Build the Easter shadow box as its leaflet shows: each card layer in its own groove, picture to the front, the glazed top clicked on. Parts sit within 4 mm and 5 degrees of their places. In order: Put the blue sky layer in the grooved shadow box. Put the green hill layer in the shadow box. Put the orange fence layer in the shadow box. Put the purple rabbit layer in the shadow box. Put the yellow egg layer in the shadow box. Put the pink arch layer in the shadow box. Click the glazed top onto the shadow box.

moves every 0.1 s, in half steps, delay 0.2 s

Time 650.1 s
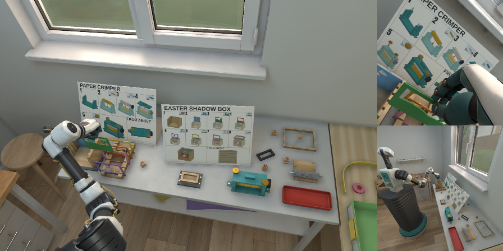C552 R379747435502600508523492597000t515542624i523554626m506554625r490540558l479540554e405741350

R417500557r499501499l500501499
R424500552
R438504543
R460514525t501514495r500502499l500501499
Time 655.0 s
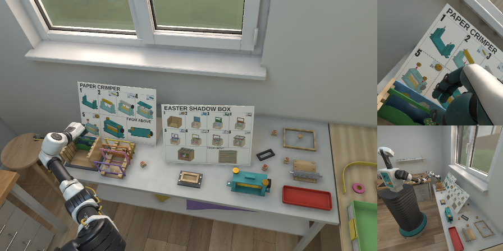C552 R361766449503597525522475594015t514533625i524563625m506563625r490540562l478540556e399740347

R605496475486500500500r500500502l500500502
R605496475486502500500
R601500477486502500500
R577518482489500500500
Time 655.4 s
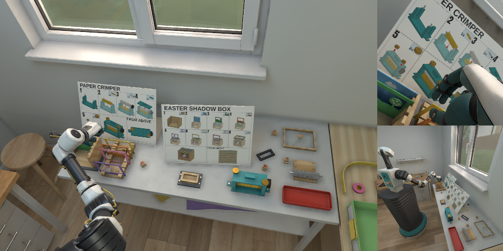C552 R382765444502599516522484596013t515533625i524561625m507561625r490540566l479539559e416748347

R550538487
R521546492497500500500
R506538497
R500530497
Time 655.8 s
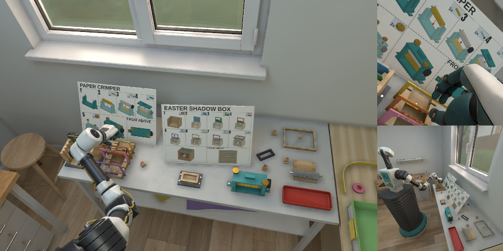C552 R397771441502600509522491597013t515533625i524561625m507561625r490540566l479539560e428752346

R500522497
R500512497
R500500497
hold
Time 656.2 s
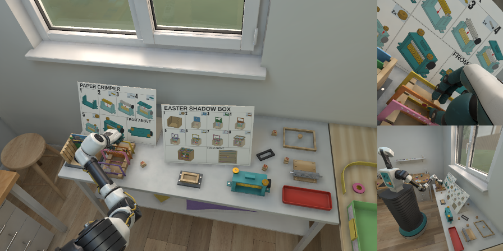C552 R397777441502600509522491597013t515533625i524561625m507561625r490540566l479539560e429753345

R500496497
hold
Rt500506500i500496500m500495500
hold
Ri500495500m500495500
Rt500505500i500495500m500495500
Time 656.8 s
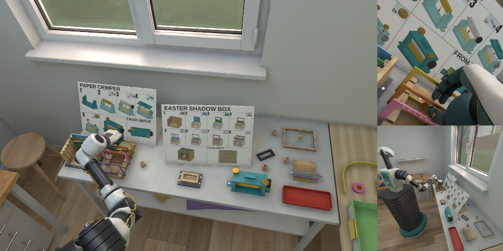C552 R397778441502600509523491597009t515535625i524559625m507559625r490540566l479539560e429753345

Rt500505500i500495500m500495500
Ri500495500m500495500
R500488497t500506498i499498499m499498499r500500499l500500499
R500474497t501512495i499497498m499497497r500500497l500500497
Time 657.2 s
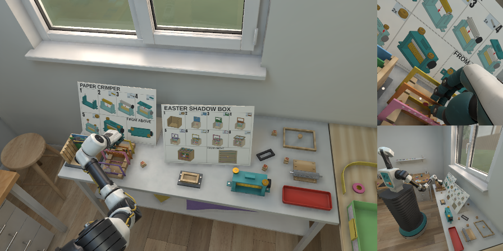C552 R397778441502600509523491597000t515540625i524554626m507554626r490540566l479539560e429753345

R500454497t502516493i498495497m499495496l501500497
R500436497r500500497
R500422497t501514495i498492497m499492497r500500497l501501498
R500408497t501513495l501500498
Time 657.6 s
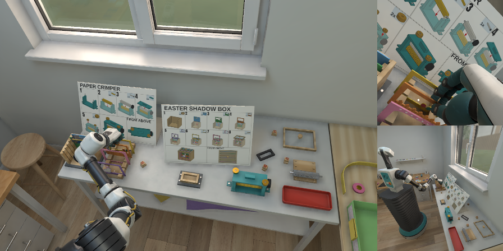C552 R397772441502600509523491597000t515542624i524554625m506554625r490540564l479539557e428751347

R494400500r500500497l500500498
R483402501t502514495r500500497l500500498
R458424504
R427462508r500501497l500501498
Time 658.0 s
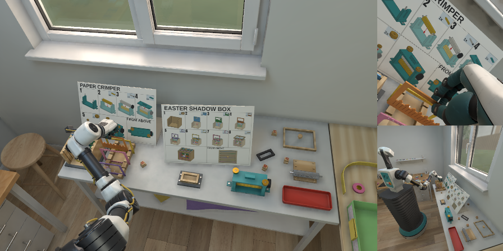C552 R396753441502600509523491597000t515541624i523554625m506553625r490540560l479540555e424746353

R404488512
R399498512
R400498513r499501499l500501498
R403498513
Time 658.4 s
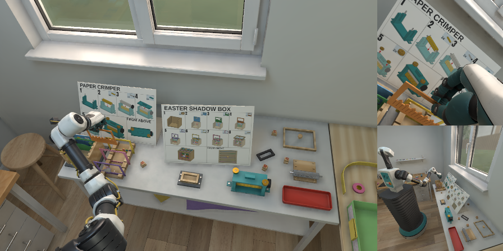C552 R381747444502600508523491597000t515541624i523554625m506553625r490541557l479541553e406738354

R406498513
R413498512t501514495r500501499
R432506508
R459516503
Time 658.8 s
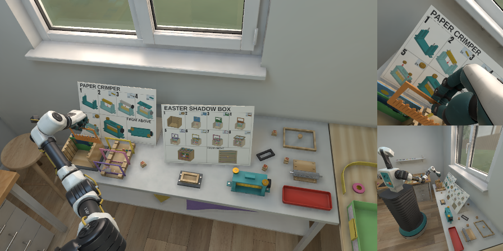C552 R361747447502600508523491597000t515541624i523554625m506553625r490542557l478542551e392726354

R484518499
R497508497
hold
hold
